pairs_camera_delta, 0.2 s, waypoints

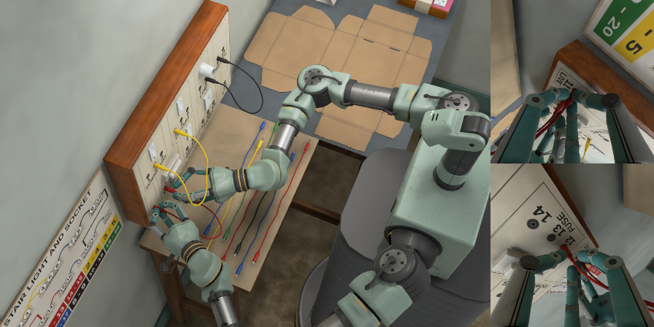R -171 74 1634, -97 19 12, 17 97 -18, 21, tips 0 -18 147, 15 9 146, -16 9 147. L -217 121 1607, -58 -57 59, -80 23 -56, 8, tips 0 9 143, 11 -7 146, -12 -7 146. Base. Camera 1660, 0 -49 -87

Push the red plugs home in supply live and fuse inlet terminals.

R: position x=-1 y=+0 z=+1 grip=-1 thumb thumb_x=+0 thumb_y=+0 thumb_z=+0 index index_x=+0 index_y=+0 index_z=+0 middle middle_x=+0 middle_y=+0 middle_z=+0 | L: position x=+1 y=-1 z=+2 grip=+4 thumb thumb_x=+0 thumb_y=+3 thumb_z=+1 index index_x=+1 index_y=-1 index_z=+0 middle middle_x=-1 middle_y=-1 middle_z=+0 | base forward=+0 left=+0 turn_left=+0.0
